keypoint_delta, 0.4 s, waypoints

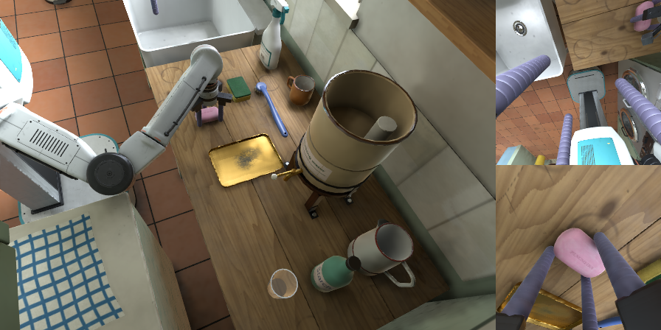R -64 835 656, 0 100 0, -36 0 93, 71. L -246 556 876, 0 100 0, 39 0 -92, 116. Camera 849, 8 87 49, 100 -9 0

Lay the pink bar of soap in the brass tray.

R507470488496501508503501490 L500500500500500500500500500
